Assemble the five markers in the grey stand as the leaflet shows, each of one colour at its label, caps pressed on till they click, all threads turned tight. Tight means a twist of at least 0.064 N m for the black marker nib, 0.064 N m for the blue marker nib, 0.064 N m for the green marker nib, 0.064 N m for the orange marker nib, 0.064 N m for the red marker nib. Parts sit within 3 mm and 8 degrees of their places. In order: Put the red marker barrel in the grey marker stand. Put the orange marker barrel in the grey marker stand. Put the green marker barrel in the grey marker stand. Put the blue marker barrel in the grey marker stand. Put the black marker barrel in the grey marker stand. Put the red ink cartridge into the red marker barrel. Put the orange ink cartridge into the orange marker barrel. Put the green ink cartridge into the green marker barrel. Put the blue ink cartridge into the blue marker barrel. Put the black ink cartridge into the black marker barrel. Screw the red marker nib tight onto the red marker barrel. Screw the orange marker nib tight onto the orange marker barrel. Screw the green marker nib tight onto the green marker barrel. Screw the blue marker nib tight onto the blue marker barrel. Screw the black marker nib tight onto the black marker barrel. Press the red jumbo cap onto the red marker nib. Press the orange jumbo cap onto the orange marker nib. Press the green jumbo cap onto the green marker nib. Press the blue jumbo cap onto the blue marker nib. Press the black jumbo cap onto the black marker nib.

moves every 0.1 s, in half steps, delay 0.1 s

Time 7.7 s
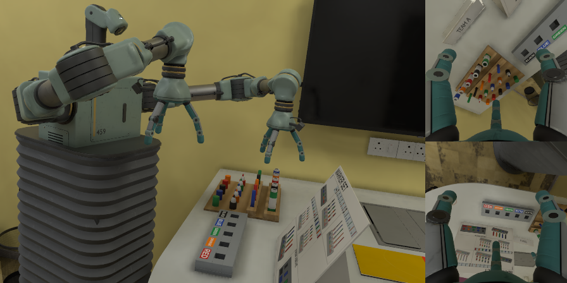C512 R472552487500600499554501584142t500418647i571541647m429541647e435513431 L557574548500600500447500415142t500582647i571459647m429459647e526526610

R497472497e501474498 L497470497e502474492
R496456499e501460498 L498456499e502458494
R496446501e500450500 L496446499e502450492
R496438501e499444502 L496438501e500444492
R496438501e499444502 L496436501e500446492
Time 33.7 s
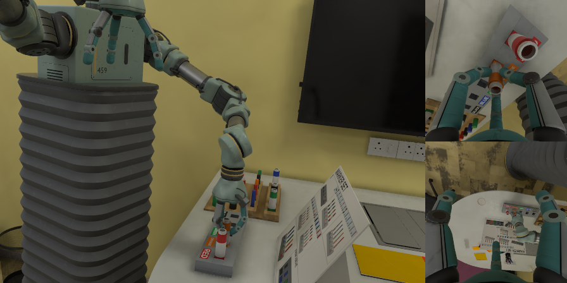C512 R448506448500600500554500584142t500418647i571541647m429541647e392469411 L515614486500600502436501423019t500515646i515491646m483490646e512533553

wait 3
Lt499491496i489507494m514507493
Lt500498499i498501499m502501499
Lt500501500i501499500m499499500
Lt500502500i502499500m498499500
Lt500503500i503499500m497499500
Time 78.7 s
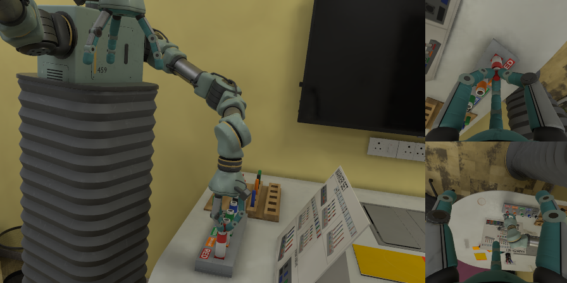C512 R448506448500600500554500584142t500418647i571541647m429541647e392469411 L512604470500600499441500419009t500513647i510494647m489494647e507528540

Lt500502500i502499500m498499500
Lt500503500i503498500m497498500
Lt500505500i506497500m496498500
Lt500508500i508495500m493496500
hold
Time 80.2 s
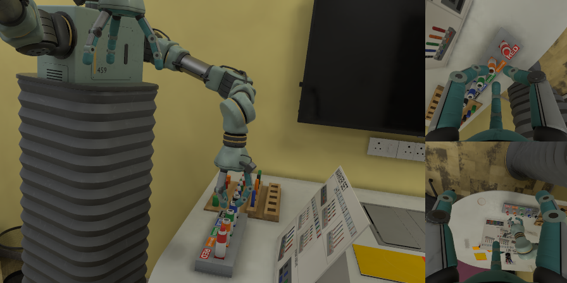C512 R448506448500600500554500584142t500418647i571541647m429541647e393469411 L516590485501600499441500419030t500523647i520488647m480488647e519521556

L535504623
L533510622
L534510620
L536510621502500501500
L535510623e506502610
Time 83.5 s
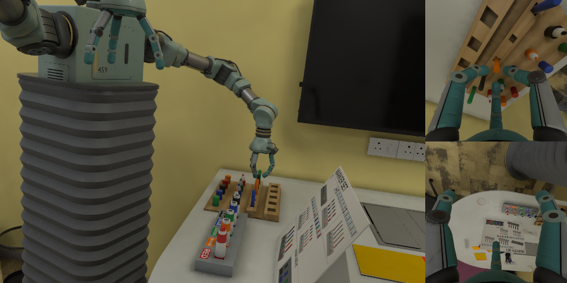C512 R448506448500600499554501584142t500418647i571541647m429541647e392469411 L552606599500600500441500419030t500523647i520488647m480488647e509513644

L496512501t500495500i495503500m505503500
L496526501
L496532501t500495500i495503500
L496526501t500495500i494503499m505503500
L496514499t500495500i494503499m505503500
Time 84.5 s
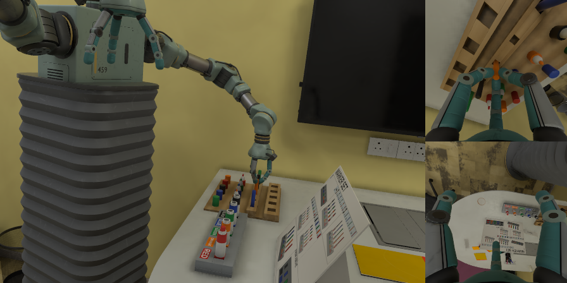C512 R448506448500600499554501584142t500418647i571541647m429541647e392469411 L551612599500600500441500419011t500514647i511494647m488493647e510516642

L498474501t500489494i486508491m514508491
L498448499i487507492
L496418491t500490495m513507492
L490402476
L480406448
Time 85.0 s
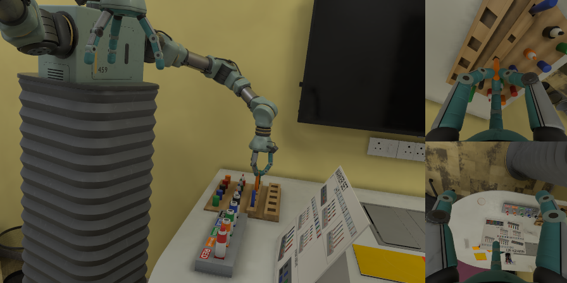C512 R448506448500600499554501584142t500418647i571541647m429541647e392469411 L551600598500600500441500419008t500513646i510494646m490494646e509510646

L472424419
L466448396
L463466385
L460478380
L460482380
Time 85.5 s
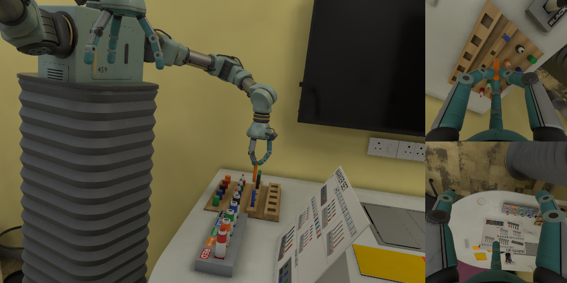C512 R448506448500600499554501584142t500418647i571541647m429541647e392469411 L544589575500600500441500419008t500513646i510494646m490494646e515510637

L460484380
L458486379
L457486381
L460484380
L460484380
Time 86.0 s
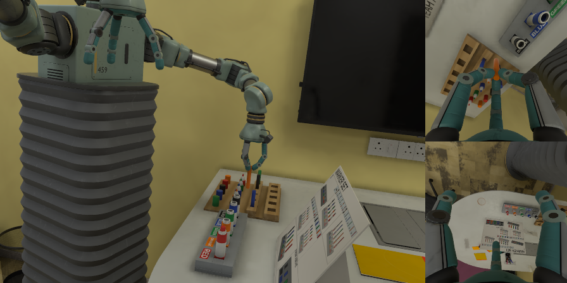C512 R448506448500600499554501584142t500418647i571541647m429541647e392469411 L535586547500600500441500419008t500513646i510494646m490494646e523514616

L460486380
L459486382
L459486382
L459486382
L459484382
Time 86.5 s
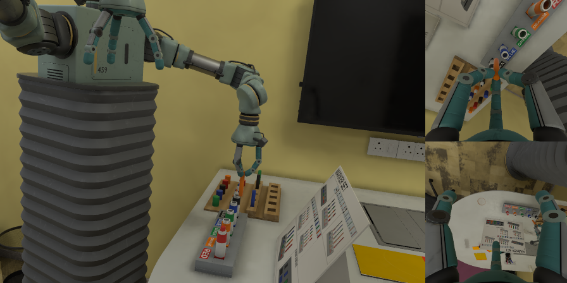C512 R448506448500600499554501584142t500418647i571541647m429541647e392469411 L526583519500600500441500419008t500513646i510494646m490494646e527516589

L461486384m512508493
L461488384
L463496391
L466504403
L475516430
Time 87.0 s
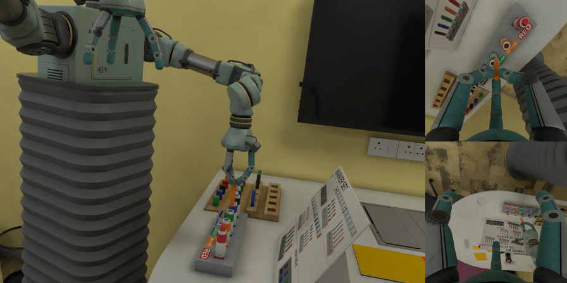C512 R448506448500600500554501584142t500418647i571541647m429541647e392469411 L517582493500600501441501419008t500513646i510494646m489494646e523515563

L484524456
L493520481
hold
hold
hold
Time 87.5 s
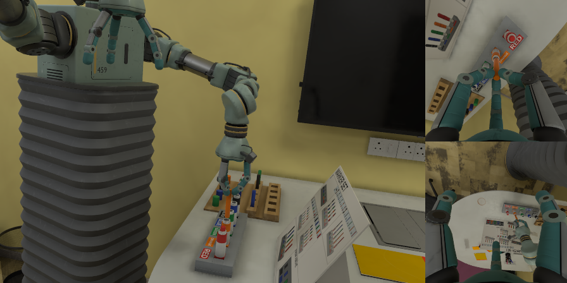C512 R448506448500600500554501584142t500418647i571541647m429541647e392469411 L515586487500600500441500419008t500513646i510494646m489494646e520518557

hold
hold
hold
L499498504
L500498506
hold
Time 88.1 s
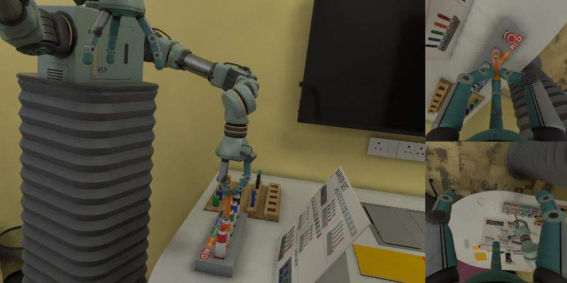C512 R448506448500600500554500584142t500418647i571541647m429541647e392469411 L515586487500600500441500419008t500513646i510494646m489494646e520518557

hold
hold
hold
L499500502501500502500
L499504502503500503500
L499508502
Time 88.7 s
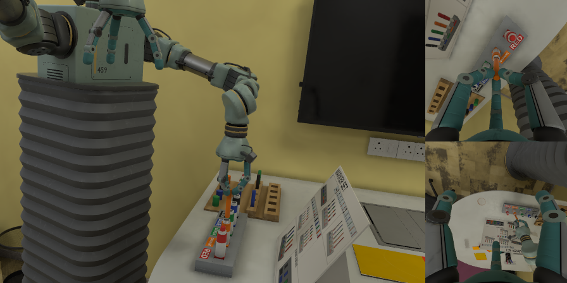C512 R448506448500600500554500584142t500418647i571541647m429541647e392469411 L515586487499600501441500419008t500513646i510494646m489494646e520518557

L499510504
L499510504
L499512504
L499512504
L499512504
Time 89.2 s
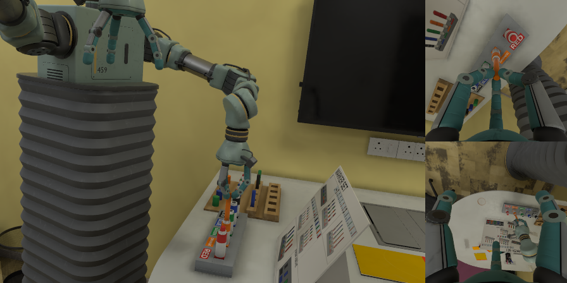C512 R448506448500600500554500584142t500418647i571541647m429541647e392469411 L515589487499600502441501419008t500513646i510494646m489494646e519520556

L499510502
L499510502e493516496
L499510504
L499510504
L499510504t500490496i488508493m513508492
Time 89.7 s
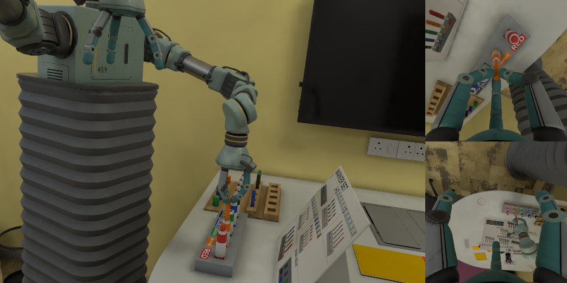C512 R448506448500600500554500584142t500418647i571541647m429541647e392469411 L515592487499600502441501419008t500513646i510494646m489494646e518522556

L499510502
L499512504
L499510504
L499510504
L499510502
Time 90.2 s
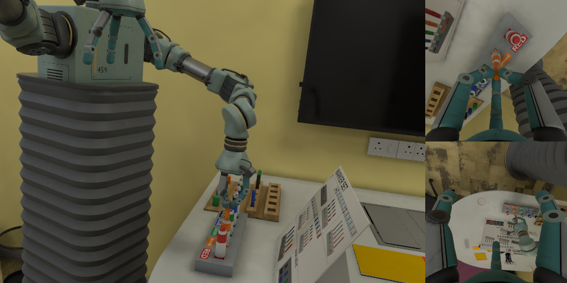C512 R448506448500600500554500584142t500418647i571541647m429541647e392469411 L515595487499600502441501419008t500513646i510495646m489494646e517524556

L499512502
L499512502
L499510504
L499510504
L499510504
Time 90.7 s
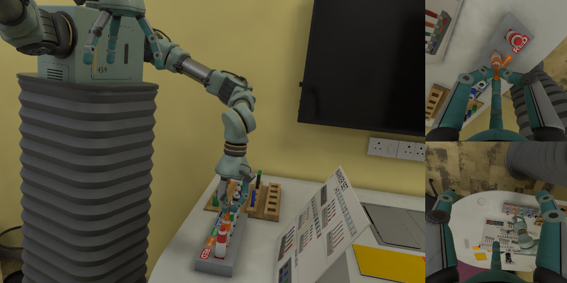C512 R448506448500600500554500584142t500418647i571541647m429541647e392469411 L515598487499600502441501419008t500513646i510495646m489494646e517526556

L499512504
L498510501
L498510501
L499510502
L499512504
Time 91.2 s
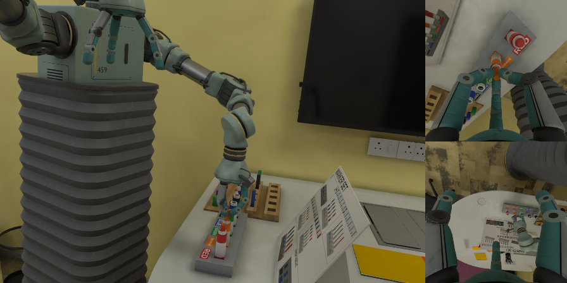C512 R448506448500600500554500584142t500418647i571541647m429541647e392469411 L515601487499600502441501419008t500513646i510495646m489494646e516528555

L499512504
L499510504
hold
hold
hold
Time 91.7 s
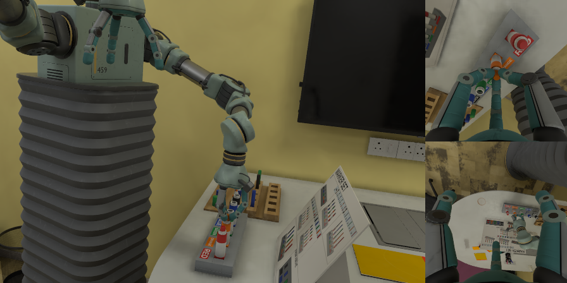C512 R448506448500600500554500584142t500418647i571541647m429541647e392469411 L515604487499600502441501419008t500513646i510495646m489494646e515529555

Lt500492496i491506494m509506494
Lt500497499i497502499m503502499
Lt500501500i501500500m499500500
Lt500502500i502499500m498499500
Lt500503500i503499500m497498500
Lt500504500i504498500m497498500
Lt500508500i508495500m493496500
Lm494496500
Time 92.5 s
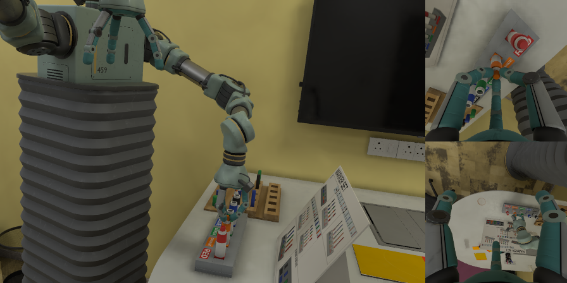C512 R448506448500600500554500584142t500418647i571541647m429541647e392469411 L515604487499600502441501419017t500517647i514493646m486492647e515529555

hold
hold
L499494504
L499474504
L500450506
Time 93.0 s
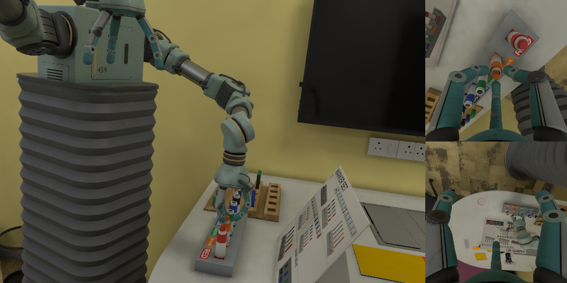C512 R448506448500600500554500584142t500418647i571541647m429541647e392469411 L515604487499600502441501419030t500523647i520489646m480489647e515528555

L505426524
L512418551
L525436586e539468582
L530462611
L534490627
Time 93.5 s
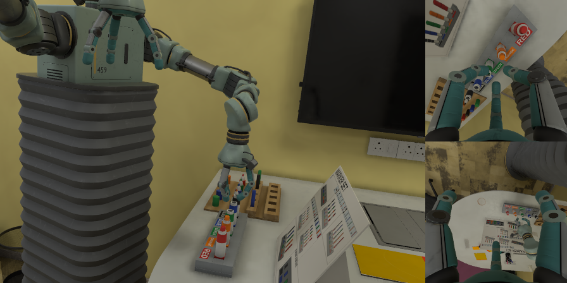C512 R448506448500600500554500584142t500418647i571541647m429541647e392469411 L519589497499600501441501419030t500523647i520488646m480489647e523520570

L535502629
L536510627
L534512627500500500500
L534510627
L534510627
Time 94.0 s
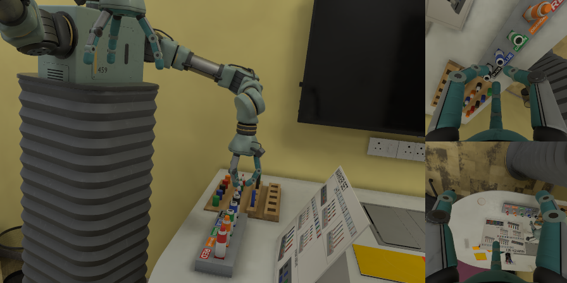C512 R448506448500600500554500584142t500418647i571541647m429541647e392469411 L527591526499600501441500419030t500523647i520488646m480489647e526518598

L535510625
L534512627500500500500
L536510627
L536510627
L535510625
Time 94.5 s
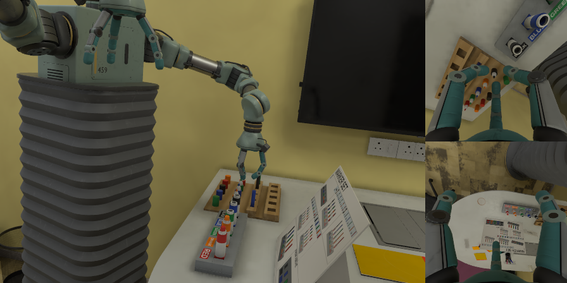C512 R448506448500600500554501584142t500418647i571541647m429541647e392469411 L536594555499600501441500419030t500523647i520488646m480489647e520515624

L535510625
L535510625
L535510625
L535510625499500498500
L535510625
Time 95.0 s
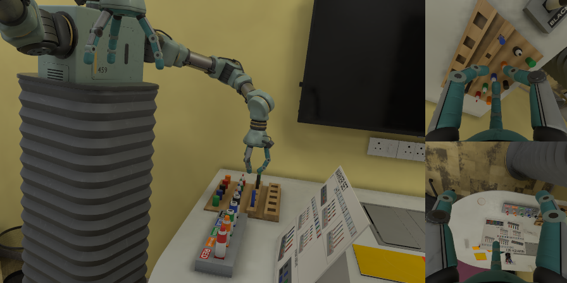C512 R448506448500600500554501584142t500418647i571541647m429541647e392469411 L544597584499600501441500419030t500523647i520488646m480489647e511510642

L535510625
L535510625
L535510623
L533512622
L532516613
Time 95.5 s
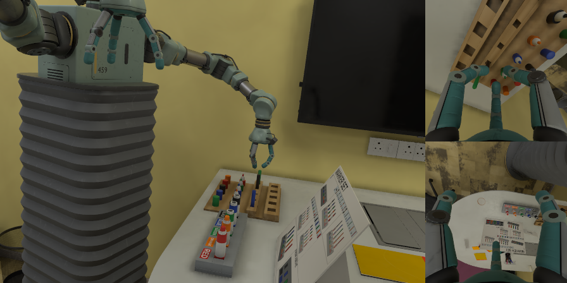C512 R448506448500600499554501584142t500418647i571541647m429541647e392469411 L553600613500600500441500419030t500523647i520488646m480489647e504507652

L527520601
L519526576
L511528549
L504520522
L500508508
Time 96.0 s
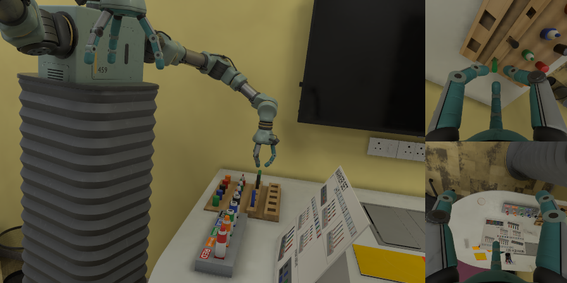C512 R448506448500600499554501584142t500418647i571541647m429541647e392469411 L559606632500600500441500419030t500523647i520488646m480489647e503509653

hold
hold
hold
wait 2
L497496497
hold
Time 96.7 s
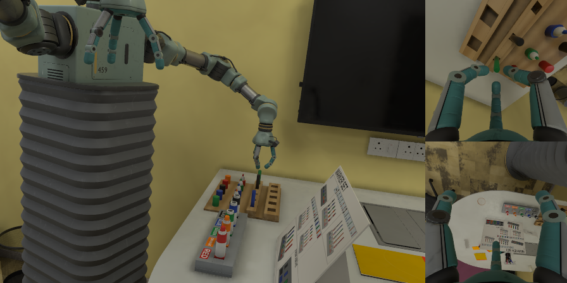C512 R448506448500600499554501584142t500418647i571541647m429541647e392469411 L559607633500600500441500419030t500523647i520488646m480489647e503509653

hold
L497496497
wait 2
L498510499
L498524501
L496532501
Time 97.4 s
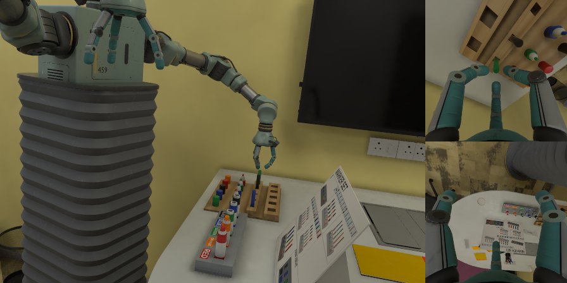C512 R448506448500600499554501584142t500418647i571541647m429541647e392469411 L559608632500600500441500419030t500523647i520488646m480489647e503510652

L496526499
L496514499
hold
hold
hold
